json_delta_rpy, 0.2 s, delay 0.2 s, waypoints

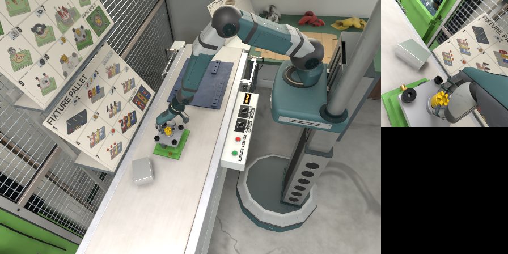R 600 228 110, 1 0 -100, 93 37 1, 24, tips 15 25 124, 24 64 126, 6 64 124. Base. Camera 157 843 1077, 28 -54 -79, -94 -31 -12

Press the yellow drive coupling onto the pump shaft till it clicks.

{"arm": {"position": {"x": -1.9, "y": -0.6, "z": 2.0}, "rotation": {"roll": -0.4, "pitch": 0.6, "yaw": -0.2}, "grip": 0.09, "thumb": {"thumb_x": 3.7, "thumb_y": 35.3, "thumb_z": -13.9}, "index": {"index_x": -3.7, "index_y": -19.3, "index_z": -7.0}, "middle": {"middle_x": -0.4, "middle_y": -15.1, "middle_z": -6.9}}, "base": {"forward": -0.1, "left": 0.0, "turn_left": 0.1}}
